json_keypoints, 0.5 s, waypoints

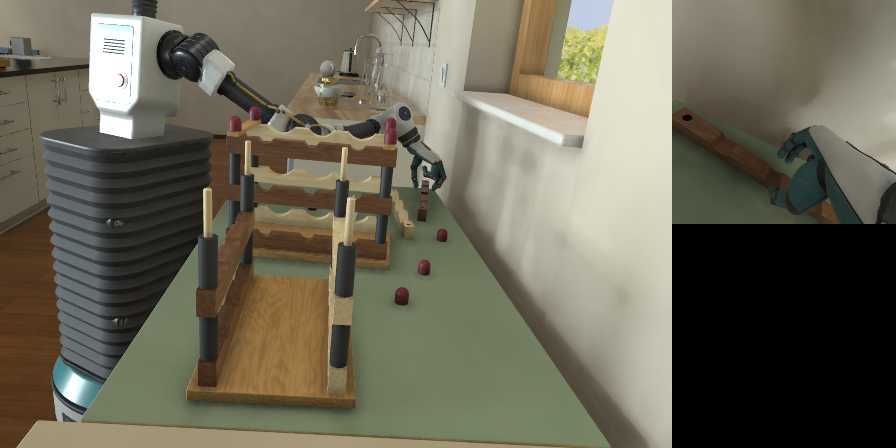R 486 -689 63, 0 0 -100, 34 -94 0, 39, tips 15 20 124, 24 74 126, 6 74 125, -10 40 66, -22 39 59. Base. Camera -1042 -1229 455, 83 46 -32, 50 -86 7
{"arm": {"points": [486.2, -688.8, 183.1, 476.4, -661.4, 63.0, 496.2, -716.8, 63.2], "thumb": [15.1, 19.8, 124.3], "index": [23.7, 73.6, 125.5], "middle": [6.0, 73.6, 125.3], "ring": [-9.7, 40.3, 65.9], "little": [-21.7, 39.2, 59.3]}, "base": [0.0, 0.0, 0.000]}

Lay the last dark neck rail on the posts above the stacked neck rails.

{"arm": {"points": [485.6, -690.4, 141.0, 475.5, -662.8, 20.9, 495.3, -718.2, 21.0], "thumb": [15.2, 19.5, 124.3], "index": [23.7, 73.2, 125.7], "middle": [5.9, 74.0, 125.3], "ring": [-9.7, 40.3, 66.1], "little": [-21.5, 38.9, 58.9]}, "base": [0.1, 0.1, 0.000]}
